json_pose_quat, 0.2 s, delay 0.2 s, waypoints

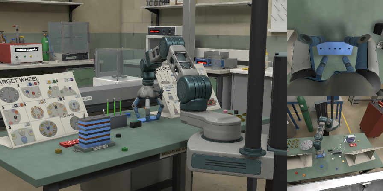R 498 -468 888, 0 0 -100, 97 26 0, 81, tips 0 -51 157, 49 0 157, 0 49 157, -49 0 157. Base. Camera -112 1550 1342, 30 -94 -16, -95 -30 1
{"arm": {"position": [0.498, -0.468, 0.888], "rotation": [0.002, -0.609, -0.793, 0.000], "gripper": 0.081, "thumb": [0.000, -0.051, 0.157], "index": [0.049, 0.000, 0.157], "middle": [0.000, 0.049, 0.157], "ring": [-0.049, 0.000, 0.157]}, "base": [0.000, 0.000, 0.000]}

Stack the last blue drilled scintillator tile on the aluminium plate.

{"arm": {"position": [0.498, -0.468, 0.881], "rotation": [0.000, -0.609, -0.793, 0.002], "gripper": 0.088, "thumb": [0.000, -0.052, 0.157], "index": [0.052, 0.000, 0.157], "middle": [0.000, 0.052, 0.157], "ring": [-0.052, 0.000, 0.157]}}
